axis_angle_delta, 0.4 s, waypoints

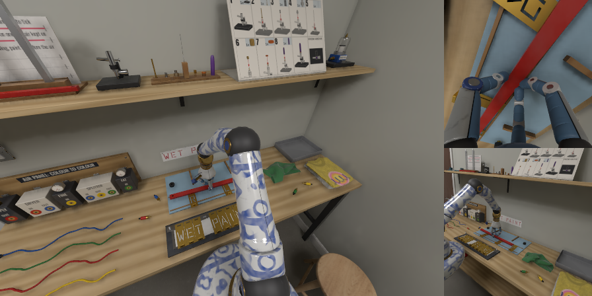R 554 4 879, -1 0 -100, 100 2 -1, 17, tips 0 -26 147, 5 9 144, -10 8 143. Base. Camera 21 121 1577, 73 -27 -62, -35 -94 0

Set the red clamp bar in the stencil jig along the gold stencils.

position: 0.0 0.0 2.1; gripper: 0.2; thumb: 0.0 1.2 -0.5; index: -0.5 -1.0 -0.4; middle: 0.4 -0.5 -0.3
base: 0.0 0.0 0.0
